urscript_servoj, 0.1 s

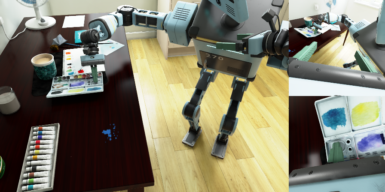R joints 8 91 31 93 -65 60 -42, 541 -514 770, 47 39 -79, 63 -77 -1, 0. L joints 125 31 -43 92 -44 80 -38, 468 50 1082, -33 -88 -33, -93 37 -6, 110. Torso joints 198. Camera 1241 142 1452, -67 -37 -65, -48 88 0
servoj([0.1311, 1.5844, 0.5475, 1.6259, -1.1325, 1.0479, -0.7386]) # right
rq_move(255) # right
servoj([2.1845, 0.5342, -0.7460, 1.6120, -0.7682, 1.3941, -0.6619]) # left
rq_move(0) # left
set_torso([0.198])

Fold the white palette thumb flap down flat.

servoj([0.1298, 1.5856, 0.5458, 1.6278, -1.1328, 1.0422, -0.7374]) # right
rq_move(220) # right
servoj([2.1850, 0.5337, -0.7460, 1.6111, -0.7682, 1.3945, -0.6619]) # left
